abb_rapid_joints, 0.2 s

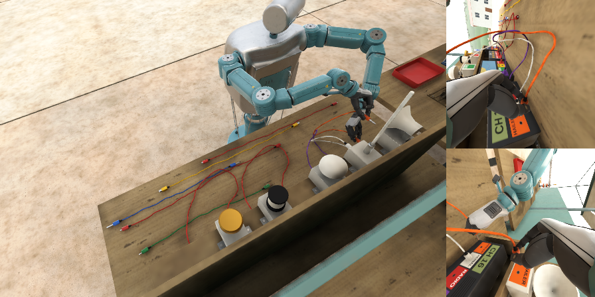R joints 103 5 -75 79 65 -57 -27, 609 118 251, 67 1 -74, -1 100 0, 3, tips 15 33 124, 17 57 126, 7 45 63. L joints 105 49 -113 98 94 -18 -59, 609 166 63, 63 -1 -77, 2 100 0, 2, tips 15 -35 124, 16 -59 126, 7 -44 63. Torso joints 238. Base. Camera 942 -674 995, -54 22 -81, 47 88 -7
T_ROB_R: MoveAbsJ [102.8,5.0,-75.1,79.0,64.8,-56.7,-26.9], vmax, fine, tool0;
T_ROB_R: g_MoveTo 3.0;
T_ROB_R: Set_thumb [15.5,33.1,124.3];
T_ROB_R: Set_index [16.5,57.3,125.5];
T_ROB_R: Set_middle [6.7,44.8,62.7];
T_ROB_L: MoveAbsJ [104.9,48.9,-113.1,98.4,94.3,-18.0,-59.3], vmax, fine, tool0;
T_ROB_L: g_MoveTo 1.7;
T_ROB_L: Set_thumb [14.8,-34.8,124.5];
T_ROB_L: Set_index [15.5,-58.8,126.2];
T_ROB_L: Set_middle [6.7,-44.1,63.1];
Set_torso [237.8];
Set_base [0.0,0.0,0.0];

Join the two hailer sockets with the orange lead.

T_ROB_R: MoveAbsJ [101.7,3.9,-74.9,74.2,66.1,-54.2,-32.0], vmax, fine, tool0;
T_ROB_R: g_MoveTo 0.0;
T_ROB_R: Set_thumb [18.0,49.9,118.3];
T_ROB_R: Set_index [18.8,41.4,119.5];
T_ROB_R: Set_middle [6.6,44.8,62.5];
T_ROB_L: MoveAbsJ [100.5,47.6,-109.8,93.8,98.7,-16.2,-68.7], vmax, fine, tool0;
T_ROB_L: g_MoveTo 0.0;
T_ROB_L: Set_thumb [16.8,-52.0,118.5];
T_ROB_L: Set_index [18.6,-40.0,118.9];
T_ROB_L: Set_middle [6.7,-44.1,63.0];
Set_base [0.0,0.1,0.0];
